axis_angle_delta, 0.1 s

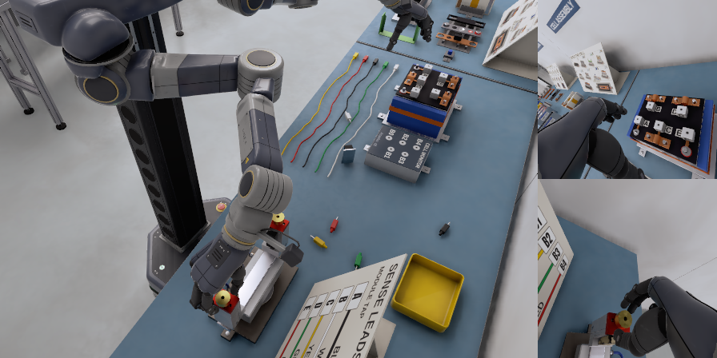R 487 -369 174, 1 0 -100, -26 -97 0, 33, tips 16 23 124, 23 71 126, 6 70 125, -10 41 66, -21 39 60. L 441 510 231, 8 1 -100, -59 -81 -6, 96, tips 15 12 123, 21 -106 124, 4 -106 125, -13 -107 122, -28 -104 102. Base. Camera 754 -587 902, -38 52 -76, 81 59 -1

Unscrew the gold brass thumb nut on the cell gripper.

right position: 0.0 -0.1 0.0; rotation: 0.03 0.00 -1.00 23.5; gripper: 3.3; thumb: 0.0 0.0 0.0; index: 0.0 0.0 0.0; ring: 0.0 0.0 0.0; little: 0.0 0.0 0.0
left position: 0.0 0.0 0.0; rotation: 0.65 0.75 0.09 0.1
